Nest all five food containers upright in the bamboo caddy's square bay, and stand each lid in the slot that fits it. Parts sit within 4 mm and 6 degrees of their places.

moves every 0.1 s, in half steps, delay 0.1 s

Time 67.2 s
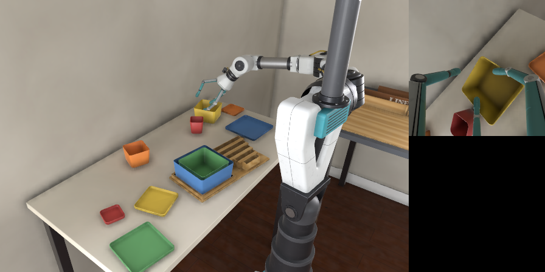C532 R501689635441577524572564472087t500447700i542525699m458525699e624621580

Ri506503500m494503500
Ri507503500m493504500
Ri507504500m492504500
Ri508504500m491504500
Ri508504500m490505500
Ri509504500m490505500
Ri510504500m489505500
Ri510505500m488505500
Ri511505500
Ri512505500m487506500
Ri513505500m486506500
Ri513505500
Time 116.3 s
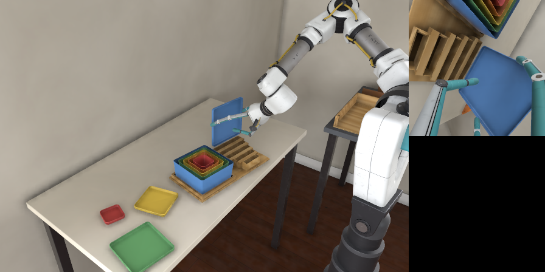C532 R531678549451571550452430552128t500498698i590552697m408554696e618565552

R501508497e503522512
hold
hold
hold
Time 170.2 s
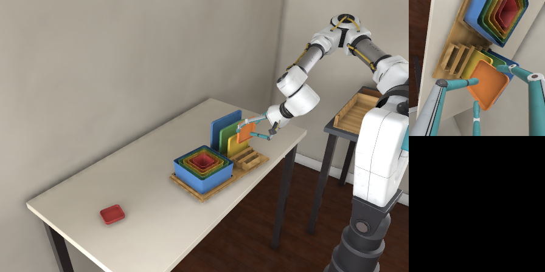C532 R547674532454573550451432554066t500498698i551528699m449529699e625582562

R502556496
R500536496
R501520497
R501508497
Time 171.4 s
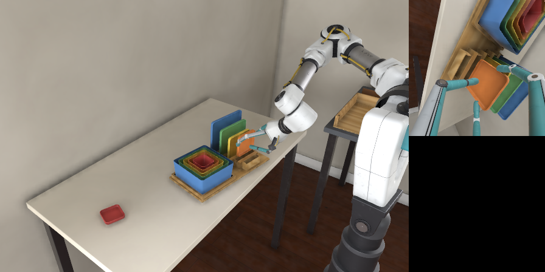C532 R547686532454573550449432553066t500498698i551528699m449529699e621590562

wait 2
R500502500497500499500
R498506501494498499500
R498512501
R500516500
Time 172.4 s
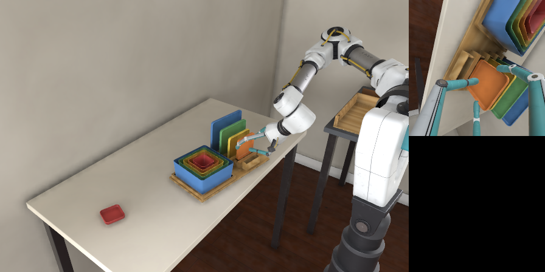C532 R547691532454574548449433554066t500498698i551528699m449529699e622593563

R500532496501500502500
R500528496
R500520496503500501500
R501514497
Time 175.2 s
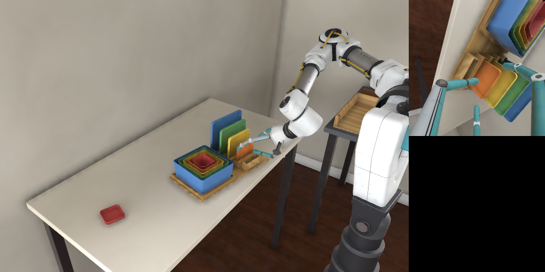C532 R551688528453573549450432553084t500498698i562536699m437536700e620594562

R501420494
R501452497
R501474497
hold
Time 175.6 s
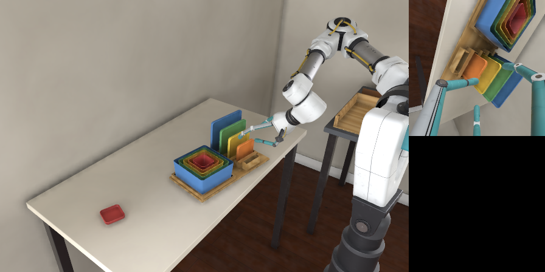C532 R551676528453573549449432553084t500498698i562536699m437536700e624584562

hold
hold
hold
B500502500
B500510500
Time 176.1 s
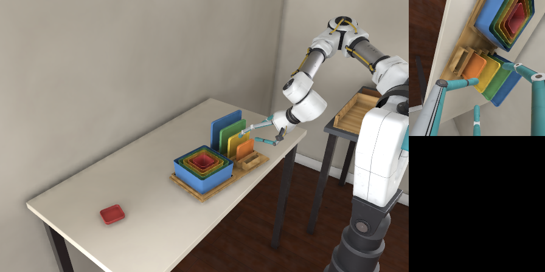C532 R551675528453573549449432553084t500498698i562536699m437536700e625583562

B501521500
B501532500
B501543500
B501551500
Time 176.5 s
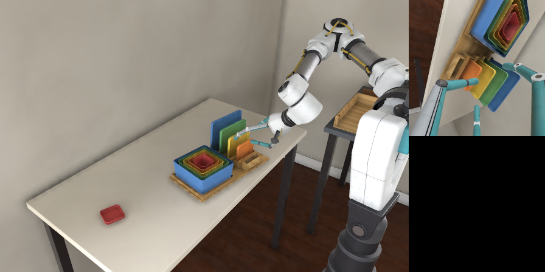C532 R543675520453573549450432553084t500498698i562536699m437536700e613583552

B501558500
B501562500
B501566500
B501567500
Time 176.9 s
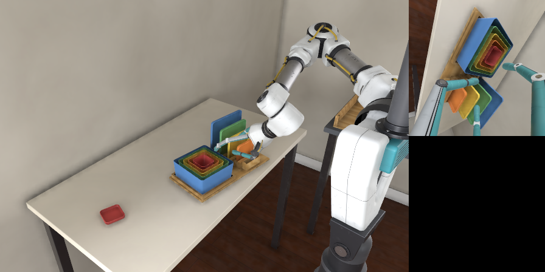C532 R523675500453573549449432553084t500498698i562536699m437536700e595583534

B501567500
B501565501
B501562501
B501556500
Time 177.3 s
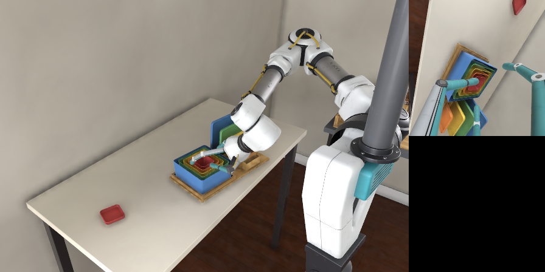C532 R503675481453573549449432553084t500498698i562536699m437536700e576583515

B501548500
B501539500
B501529500
B501518500
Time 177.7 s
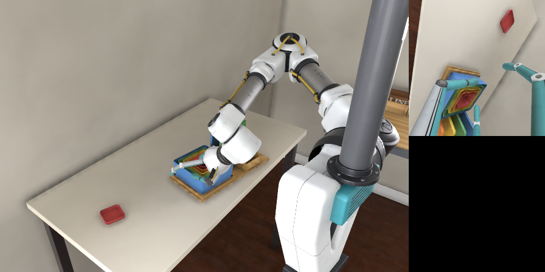C532 R490675468453573549449432553084t500498698i562536699m437536700e565583503

B500508500
hold
hold
R502498499
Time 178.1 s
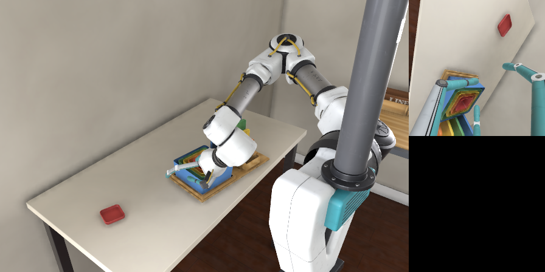C532 R490675468453573549449432553084t500498698i562536699m437536700e564583502

hold
hold
hold
hold
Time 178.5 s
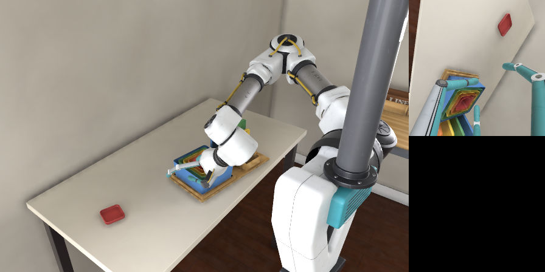C532 R489675468453573549449432553084t500498698i562536699m437536700e562583501

hold
hold
R490486495494504502500
R476474492487512501500
R448472488472524504500
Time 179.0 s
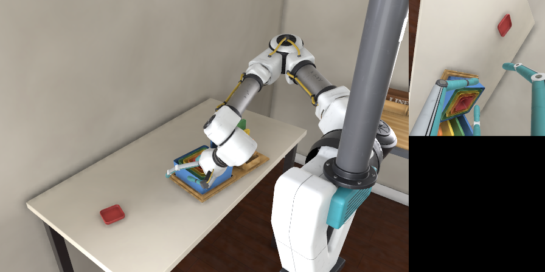C532 R488674467453574549450433555084t500498698i562536699m437536700e563583501

R421482483458534505500
R401496482442544506500
R391504484432552508500
R392510485425556509500
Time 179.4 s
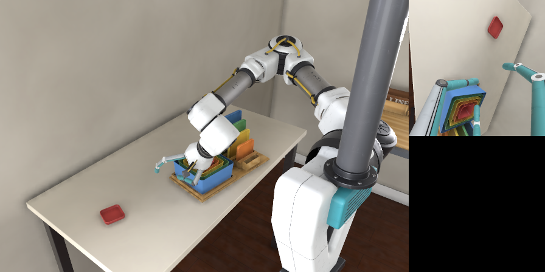C532 R477673464460583539464447577084t500498698i562536699m437536700e560587501

R393514487424558510500
R398516491425560512500
R402520495425560512500
R406522498425560512500
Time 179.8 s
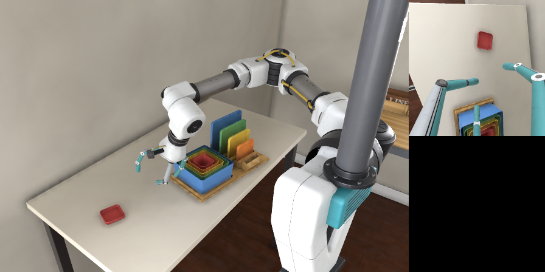C532 R460676461465593514495483598084t500498698i562536699m437536700e557599502

R410526500424560510500
R412530503424560510500
R413534505424560510500
R413542508425560512500
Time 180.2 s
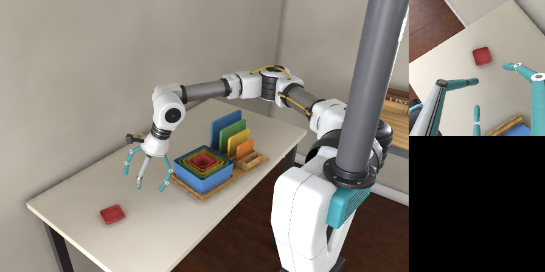C532 R448679460462592490524520595084t500498698i562536699m438536700e557609502

R414548507425560512500
R419556506431556510500
R427560504438550511500
R443558503450542508500
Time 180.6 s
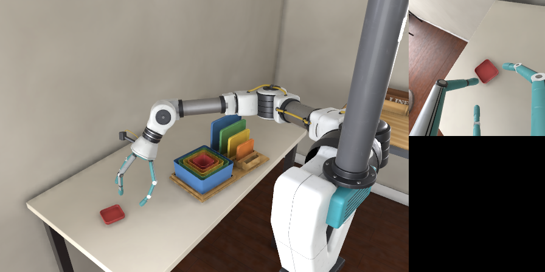C532 R433686459451581468549556567084t500498698i562536699m438536700e556626500

R460554504462532507500
R478542502477522505500
R488530500488512503500
R495516496
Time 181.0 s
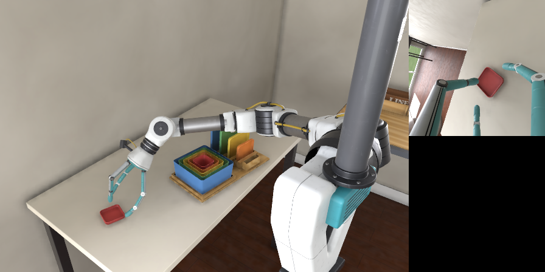C532 R425694460441571460557571541084t500498698i562536699m438536700e556638496

hold
hold
hold
Ri490494500m510494500
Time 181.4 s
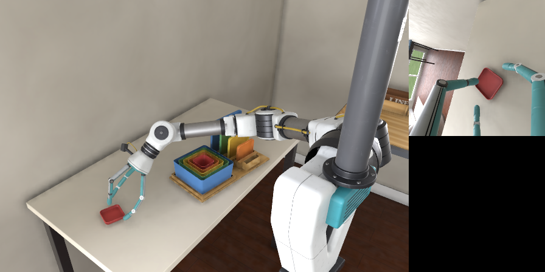C532 R424696460440569460558572538084t500498698i562536699m438536700e556640496

Ri482490501m517490501
Ri483490500m516491500
R501498497i490494500m511494500
hold
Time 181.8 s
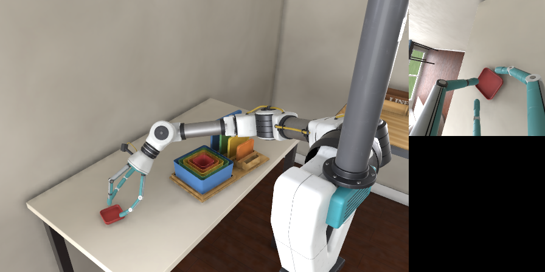C532 R424697460440569460558572538056t500498698i544525700m455526700e556640496

hold
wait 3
R501504497
R501512497498500501500
R501522497
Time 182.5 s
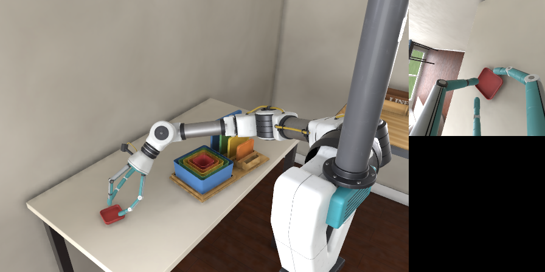C532 R424697460440569460558572538054t500498698i543525700m458525700e556641496

R501528497e501514494
R502528496
R501526497
R501520497
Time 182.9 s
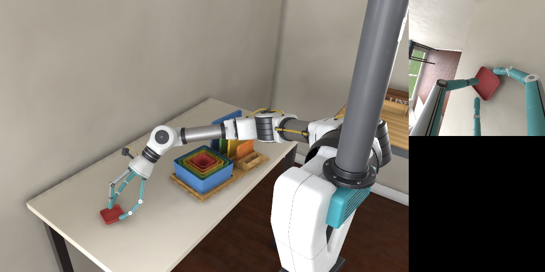C532 R424702460440569460558573538054t500498698i543525700m458525700e557643495

R501512497
R501506497
hold
hold
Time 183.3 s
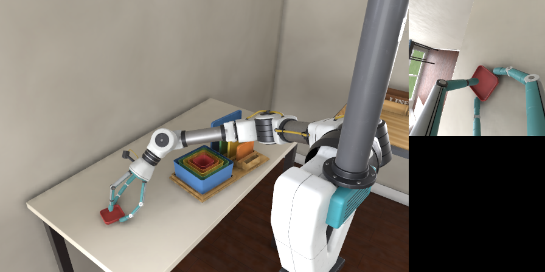C532 R424704460440569460558573538054t500498698i543525700m458525700e557644494

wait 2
Ri494497500m506497500
hold
Ri495497500
Ri494497500m505497499
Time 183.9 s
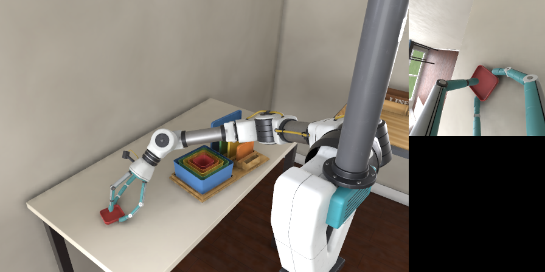C532 R424704460440569460558573538049t500498698i540523700m460523700e557644494

Ri491496499m507496498
Ri489496499m509496498
Ri487497498m511497498
Ri486498498m513499499
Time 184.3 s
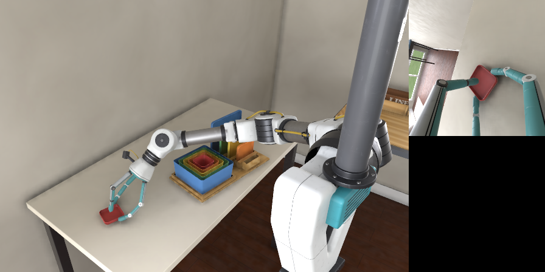C532 R424704460440569460558573538046t500498698i539520700m461520699e557644494

Ri484499498m516501499
hold
hold
R501490497
